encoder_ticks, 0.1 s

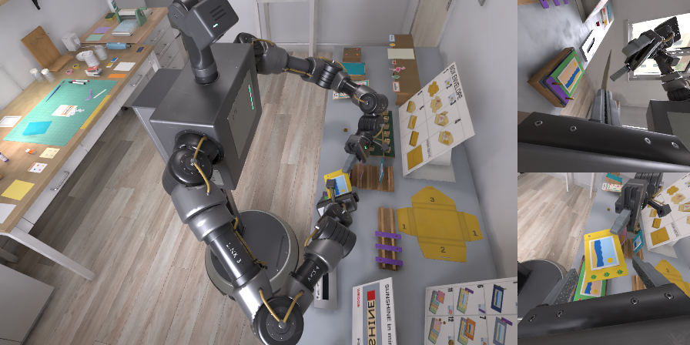R joints 57 43 -74 119 -43 -4 -149, 434 -54 179, 4 81 -58, 87 26 42, 98. L joints 52 33 -65 85 -61 39 -85, 454 66 164, -35 -90 -27, -41 -12 91, 2. Torso joints 808. Base. Camera 397 -610 1018, -24 57 -79, 96 24 -12
2697,2541,1204,3398,1564,2008,355,98,2639,2429,1314,3010,1356,2486,1082,2,808,0,0,2048

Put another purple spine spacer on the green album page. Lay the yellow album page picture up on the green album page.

2698,2540,1204,3398,1563,2008,357,98,2648,2375,1310,2981,1372,2458,1101,0,808,0,0,2048
